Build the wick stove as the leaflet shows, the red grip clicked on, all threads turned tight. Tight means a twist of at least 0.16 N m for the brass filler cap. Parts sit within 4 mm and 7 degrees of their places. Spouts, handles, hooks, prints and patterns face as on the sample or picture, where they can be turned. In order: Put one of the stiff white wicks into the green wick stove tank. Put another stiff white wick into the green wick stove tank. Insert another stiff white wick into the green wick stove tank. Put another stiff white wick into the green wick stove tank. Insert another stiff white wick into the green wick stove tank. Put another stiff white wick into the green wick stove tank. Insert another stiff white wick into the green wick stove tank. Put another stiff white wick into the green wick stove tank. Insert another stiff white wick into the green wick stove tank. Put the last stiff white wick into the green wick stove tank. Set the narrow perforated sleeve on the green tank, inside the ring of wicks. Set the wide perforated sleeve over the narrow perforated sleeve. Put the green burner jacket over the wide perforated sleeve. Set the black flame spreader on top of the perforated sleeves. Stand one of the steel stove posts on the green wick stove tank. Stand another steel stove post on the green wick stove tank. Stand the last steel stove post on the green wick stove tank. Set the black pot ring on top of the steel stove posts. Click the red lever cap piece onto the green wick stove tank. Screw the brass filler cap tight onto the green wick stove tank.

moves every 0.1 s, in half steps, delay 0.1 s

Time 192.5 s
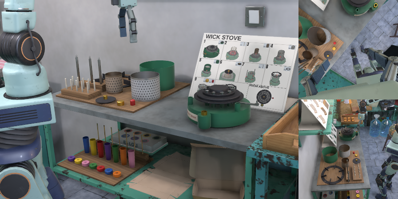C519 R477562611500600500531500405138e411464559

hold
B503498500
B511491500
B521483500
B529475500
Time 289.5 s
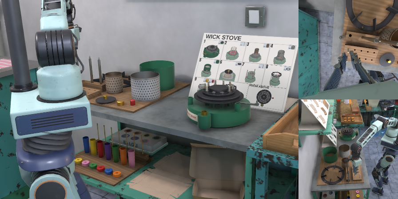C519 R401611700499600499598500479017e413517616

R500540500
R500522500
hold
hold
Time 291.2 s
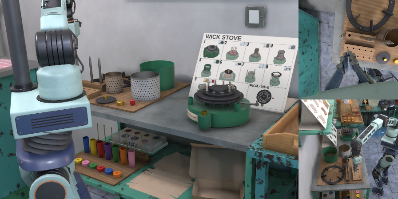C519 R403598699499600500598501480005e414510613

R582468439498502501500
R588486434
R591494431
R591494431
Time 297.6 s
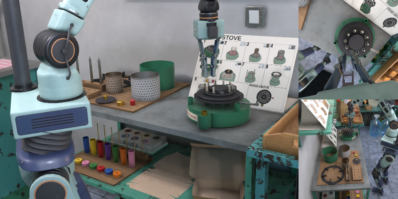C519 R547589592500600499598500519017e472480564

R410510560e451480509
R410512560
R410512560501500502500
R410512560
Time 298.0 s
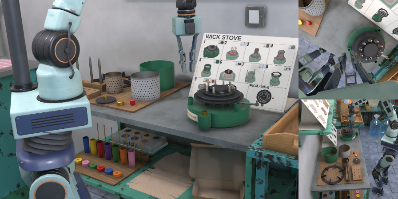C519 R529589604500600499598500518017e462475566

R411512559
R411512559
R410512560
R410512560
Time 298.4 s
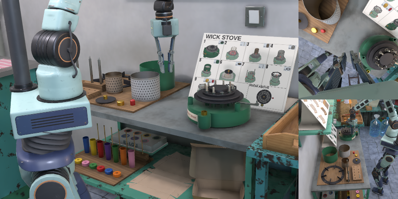C519 R506592619500600499598500519017e452473568

R410510560
R411510559
R411510559
R411512559e469506528
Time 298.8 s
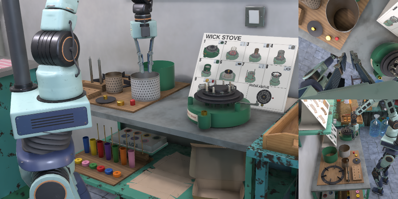C519 R486594632500600499598500519017e446473572

R410512560
R408512562
R410512560
R414512559
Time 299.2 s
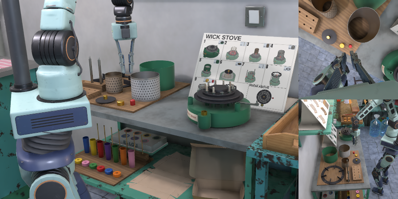C519 R466597644500600499598500519017e439475579

R410510560
R410510560
R411510559
R410512560
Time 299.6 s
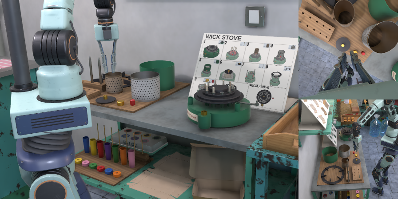C519 R449599656500600499598500518017e435478585

R411512562
R411512562e457532540
R410512560
R410510560
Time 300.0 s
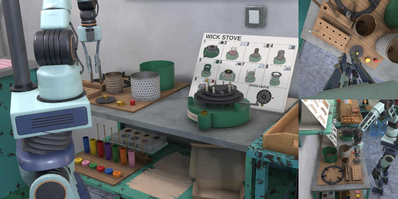C519 R429602669500600499598501518017e427485594

R408510562
R411512559
R416510555
R422510550
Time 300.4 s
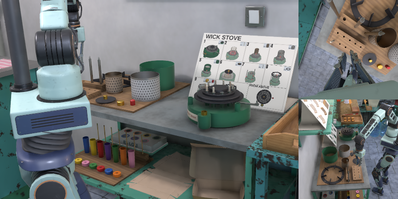C519 R407604683500600499598501518017e416498605

R436508542
R452506533
R474502519
R492502506
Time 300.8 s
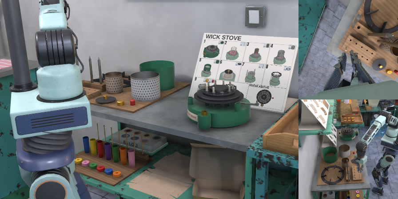C519 R395606691500600499598501518017e411506610

R500500500
hold
R500504500
R500522500
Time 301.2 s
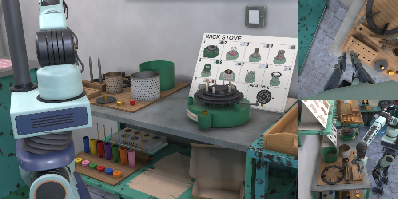C519 R394606691499600499598501518017e411506610

R500542500
R500548500502500499500
R500540500
R502522499
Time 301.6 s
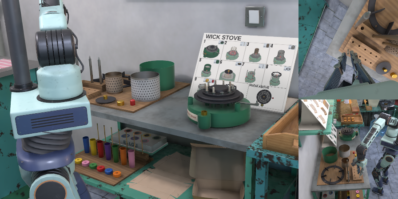C519 R394613691499600500598501518017e411508611

hold
R500500500
R500500500501500502483
hold
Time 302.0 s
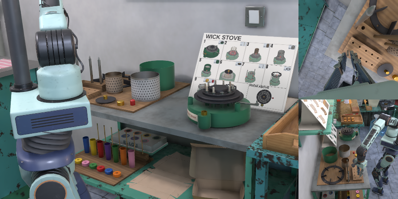C519 R395616691500600500598500518017e410509612

R500498500500500500500
hold
hold
hold
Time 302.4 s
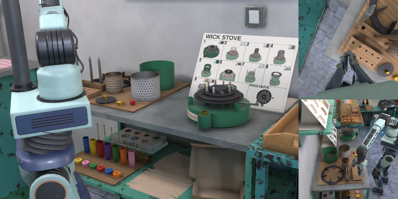C519 R394616691499600500598501518006e411509611

R500496500
R500468500
R500436500
R505410496
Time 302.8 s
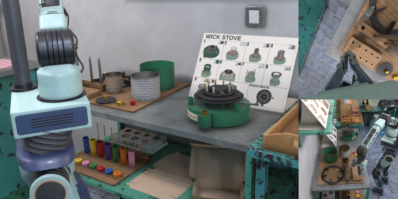C519 R394611691499600500598501518005e411506610

R515404490500502500500
R541414474498508501500
R567442456497512500500e524440457
R584468448498514501500e528440452
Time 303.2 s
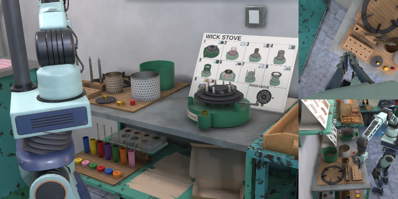C519 R401593687499600501599501514005e415494602

R590486443498516501500e533448455
R595494439499518498500e536454455
R593494440499516498500e534460457
R592494438499516498500e531464459
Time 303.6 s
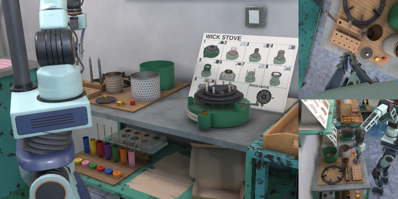C519 R418589676499600501600501504005e421485594

R595494439497518500500
R591494441497516500500
R591496441500516500500
R590494440500516500500
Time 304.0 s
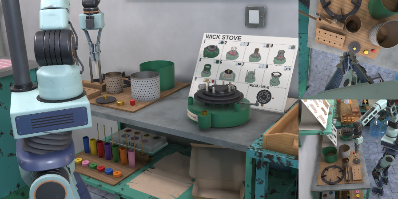C519 R441588662499600500600501491005e430477583

R595494439499518498500
R591494441499516498500
R590496443497516500500
R591494441500516500500
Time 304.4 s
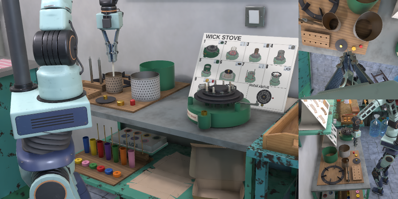C519 R458587651499600501598501480005e434473577

R593494440500516500500
R593494440499516498500
R591494441499518498500
R590494443499518498500
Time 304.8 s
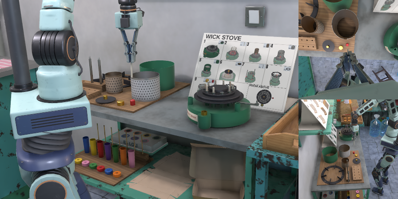C519 R479586638499600501595501468005e440471571

R591494441500516500500e521500494
R593494440500516500500
R591494441499516498500
R591494441499516498500
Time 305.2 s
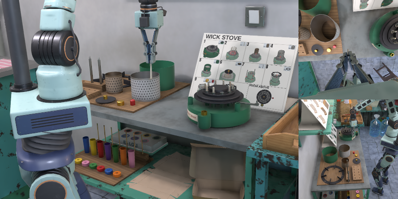C519 R499584625499600501590501456005e445471569

R591494441499516498500
R593494440499516498500
R593494440500516500500
R593494443500518500500
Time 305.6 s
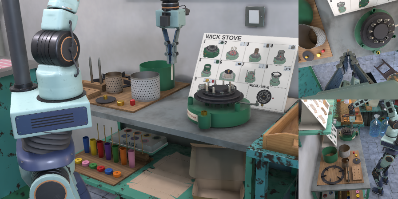C519 R519583612499600500584501445005e453473569

R593494443499518498500
R591494441499516498500
R591494441500516497500
R585494446500514497500
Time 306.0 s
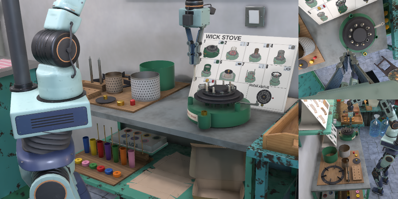C519 R542582598499600500575501434005e467479569

R579494449499514498500
R564496458500512500500
R549496468500508500500e530522502
R527498483500504497500
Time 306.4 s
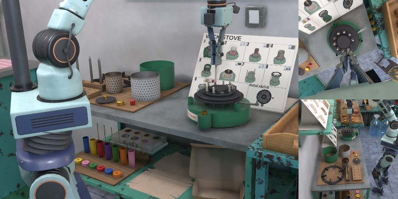C519 R557581589499600500569501428005e475483569

R507500497
hold
hold
R500520500498500501500
